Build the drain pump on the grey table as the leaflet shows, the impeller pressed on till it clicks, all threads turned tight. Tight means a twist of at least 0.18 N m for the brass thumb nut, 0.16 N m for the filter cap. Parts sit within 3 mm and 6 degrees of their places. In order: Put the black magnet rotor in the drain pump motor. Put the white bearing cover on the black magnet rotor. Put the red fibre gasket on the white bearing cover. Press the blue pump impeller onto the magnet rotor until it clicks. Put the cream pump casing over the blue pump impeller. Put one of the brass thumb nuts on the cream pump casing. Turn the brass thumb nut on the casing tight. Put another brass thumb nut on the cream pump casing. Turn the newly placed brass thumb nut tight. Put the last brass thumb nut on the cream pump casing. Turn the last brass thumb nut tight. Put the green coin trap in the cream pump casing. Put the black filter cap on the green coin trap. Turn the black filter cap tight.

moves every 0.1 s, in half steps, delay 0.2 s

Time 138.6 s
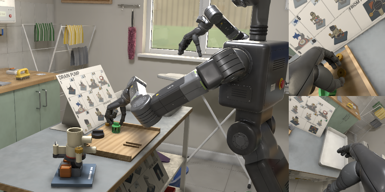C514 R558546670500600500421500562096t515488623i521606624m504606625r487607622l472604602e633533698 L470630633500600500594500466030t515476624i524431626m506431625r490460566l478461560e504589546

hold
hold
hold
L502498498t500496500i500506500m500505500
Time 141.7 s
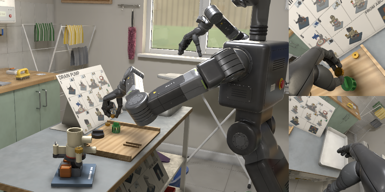C514 R558546670500600500421500562096t515488623i521606624m504606625r487607622l472604602e633533698 L464614617500600500593500464018t515472624i524438625m506438625r490458557l478459552e498583528

L464470389500504500500t501492499i499506499e499464397
L466470390
L466470392
L464468389500502500500m500502499
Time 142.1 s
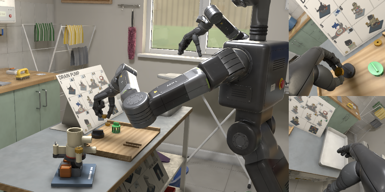C514 R558546669500600500421500562096t515488623i521606624m504606625r487607622l472604602e633533698 L457609595499600500593501463018t516471624i524438626m506438625r490457556l478459551e498576507

L464468391498504498500
L466468392
L466468392500502500500
L466468392500504500500
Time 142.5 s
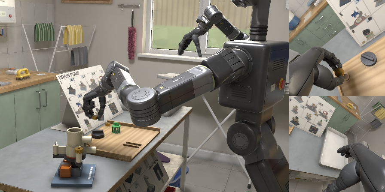C514 R558546669500600500421500562096t515488623i521606624m504606625r487607622l472604602e633533698 L449603573500600500592500461018t515471625i524438626m506438625r490457556l478459551e502566488

L466468392
L466468392500502500500
L466470392500502500500t502490497i498506498m500503499
L464468391500502500500
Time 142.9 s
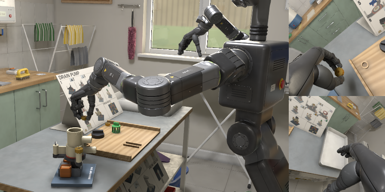C514 R558546669500600500421500562096t515488623i521606624m504606625r487607622l472604602e633533698 L442597551500600500591500459018t515471625i524438626m506438625r490457556l478459551e509552474

L465468394500502500500
L467470396500502500500t501489497i499508497m500504499
L468474402
L471482411500502502500
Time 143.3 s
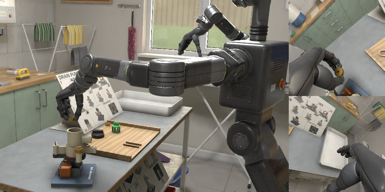C514 R558546669500600500421500562096t515488623i521606624m504606625r487607622l472604602e633533698 L434591526500600500590500457018t516471624i523437626m506438625r490457556l478459551e516537466

L476506428
L484532447
L492548471
L498546490t501492498i499506498m500502499
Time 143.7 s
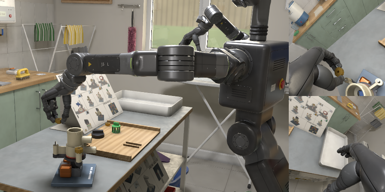C514 R558546669500600500421500562096t515488623i521606624m504606625r487607622l472604602e633533698 L429590511500600500590500456018t515471624i524438625m506438625r490457556l478459551e519532465

L502540500
L502530502
Li499506499
L502504502
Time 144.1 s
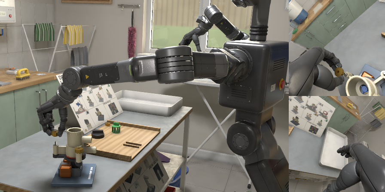C514 R558546669500600500421500562096t515488623i521606624m504606625r487607622l472604602e633533698 L428600509500600500590500456018t515471624i524438625m506438625r490457556l478459551e518534465

hold
L504498503500502500500
hold
L502496500
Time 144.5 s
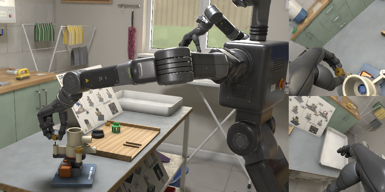C514 R558546669500600500421500562096t515488623i521606624m504606625r487607622l472604602e633533698 L428601509500600500590500456018t515471624i524437626m506438625r490457556l478459551e518534465

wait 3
L502496502
L501496504
L501496506
hold
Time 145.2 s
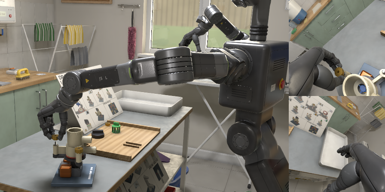C514 R558546669500600500421500562096t515488623i521606624m504606625r487607622l472604602e633533698 L428601509500600500590500456018t515471624i524437626m506438625r490457556l478459551e518534465

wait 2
L502498500
L502498498
L501502496
L500506498
L502508502
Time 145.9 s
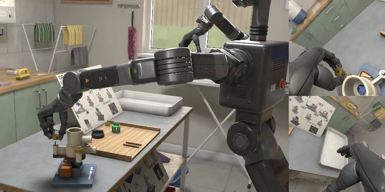C514 R558546669500600500421500562096t515488623i521606624m504606625r487607622l472604602e633533698 L428601509500600500590500456018t515471624i524437626m506438625r490457556l478459551e518534465

L502508502
L502508502
L502508502
L502508500
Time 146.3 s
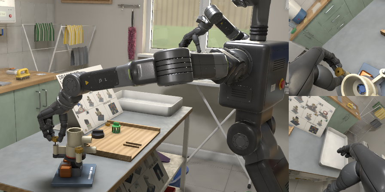C514 R558546669500600500421500562096t515488623i521606624m504606625r487607622l472604602e633533698 L428603509500600500590500456018t515471624i524437626m506438625r490457556l478459551e517535465

L502508500
L502506502
hold
L502498500
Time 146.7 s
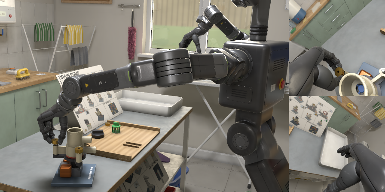C514 R558546669500600500421500562096t515488623i521606624m504606625r487607622l472604602e633533698 L428605509500600500590501456018t516471624i524437626m506438625r490457556l478459551e517536465

Lt502491498i499507498m500503499
hold
hold
hold
hold
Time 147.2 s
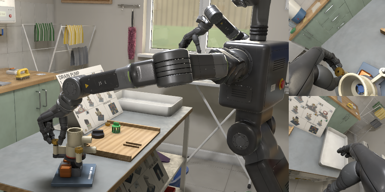C514 R558546669500600500421500562096t515488623i521606624m504606625r487607622l472604602e633533698 L428605509500600500590500456018t516471624i524438626m506438625r490457556l478459551e517536465

L504498503t501492498m500502499
L504498503498506498500
L504500503498528498500
L504500503500552498500t501491498m500503499
L504498503500568500500t502490497i498508497m500504499
L504498503500580500500t502489497i498509497
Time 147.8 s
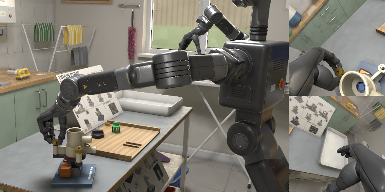C514 R558546669500600500421500562096t515488623i521606624m504606625r487607622l472604602e633533698 L428605509501600500581499441018t516471624i524437626m506438625r490457556l478459551e516538466

L504498503502570498500t501494499i499505499m500502500
L502498502503542492500t499500500i500501500m500500499
L500498502500514486500t500501500i501499500m500499500
L500498502499502480500t500501500i500498500m500498500
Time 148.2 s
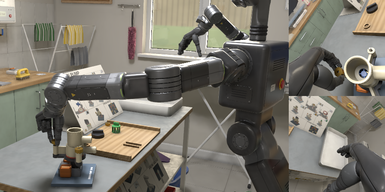C514 R557546669500600500421500562096t515488623i521606624m504606625r487607622l472604602e633533698 L428605509502600501548499412019t516471624i524437626m506438625r490457556l478459551e511548471

L500498500497482479500t500502500i500498500m500497500
L500498500494448487500t500503500i500497500m500497500
L500496500488420496500t500506500i500493500m500493500r500501502l500501501
L504496501488412502500t500504500i500495499m500495500r500500504l501502505
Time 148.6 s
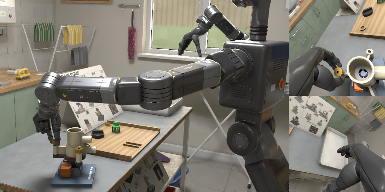C514 R557546669500600500421500562096t515488623i521606624m504606625r487607622l472604602e633533698 L428606509515599500559491420025t515474624i524434626m506435625r490457556l478459551e508551474

L504496503488412502500t500501500r500501504l500501504
L502498502490422500500r500502506l501501503
L495502503494450501500r500502505l500500502
L491506503r500500503
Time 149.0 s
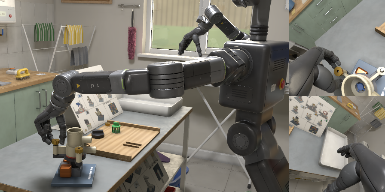C514 R558546669500600500421500562096t515488623i521606624m504606625r487607622l472604602e633533698 L428606509515599500593486467033t515477624i524429625m506430625r490458561l478460555e514543468

L493504503500496500500r500500502l500500502
Lr500500502
Ll501500502
hold
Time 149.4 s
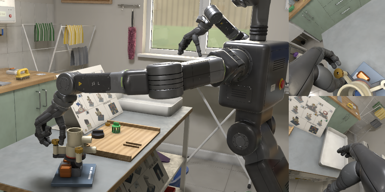C514 R558546669500600500421500562096t515488623i521606624m504606625r487607622l472604602e633533698 L427607509514599501596486476033t515477624i524429625m506430625r490459565l478461557e513544469

L502498500
L495498495l500500501
L484498487
L476498486
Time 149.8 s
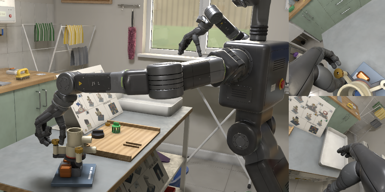C514 R558546669500600500421500562096t515488623i521606624m504606625r487607622l472604602e633533698 L426607508514599500596486475033t515478625i524429625m506430625r490459566l479460559e513544469

L471498490
L471498502t499495499
L474496512t500494499
L482498524t502494499
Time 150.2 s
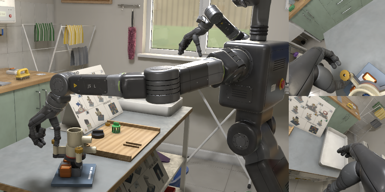C514 R558546669500600500421500562096t515488623i521606624m504606625r487607622l472604602e633533698 L421607506515599501596486475036t513481625i524429625m506430625r490459566l478460559e510549472

L491498531t503496499
L503496535t504496500
L513496534t506498500
L524498528t507502501
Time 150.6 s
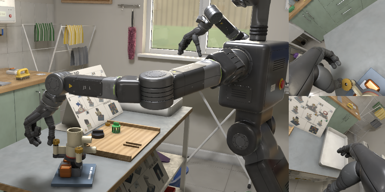C514 R557546669500600500421500562096t515488623i521606624m504606625r487607622l472604602e633533698 L418607510514599500596486475028t510472623i524429625m506430625r490459566l478460559e508552475

L532500517t507506502
L532500503t505508502
L530500490t502509502
L521500479t499505501
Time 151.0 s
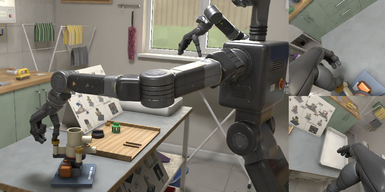C514 R558546670500600500421500562096t515488623i521606624m504606625r487607622l472604602e633533698 L423607515514599500596486475028t519473624i524429625m506430625r490459566l478460559e509550473

L514498474t496503500
L502496472t495501500
L492496473t494500500
L481498479t494498499
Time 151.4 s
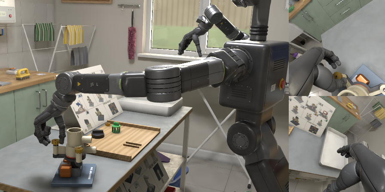C514 R558546669500600500421500562096t515488623i521606624m504606625r487607622l472604602e633533698 L426607510514599500596486475035t519480625i524429625m506430625r490459566l478460559e512546470

L475496488t495496499
L475498502t498496499
L476498513t500495499
L482498524t501497500
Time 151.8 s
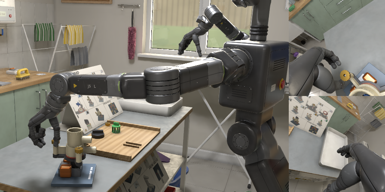C514 R558546669500600500421500562096t515488623i521606624m504606625r487607622l472604602e633533698 L421607506514599501596486475034t513478624i524429625m506430625r490459566l478460559e510549472

L491496531t503498500
L503496533t505499500
L513498532t508500501
L524500528t509503501
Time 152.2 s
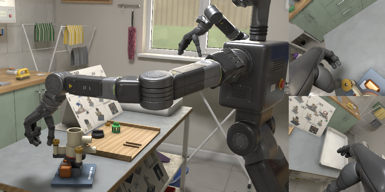C514 R557546669500600500421500562096t515488623i521606624m504606625r487607622l472604602e633533698 L418607510514599500596486475028t508473623i524429625m506430625r490459566l478460559e508552475

L534502519t510507502
L534500503t507510502
L530498488t503510502
L521498479t498503500
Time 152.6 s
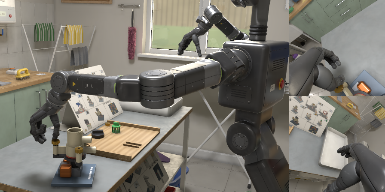C514 R558546670500600500421500562096t515488623i521606624m504606625r487607622l472604602e633533698 L423607515514599500596486475031t519475624i524429625m506430625r490459566l478460559e509550473

L514500474t495500500
L502498474t495498499
L492496473
L481496479t494496499
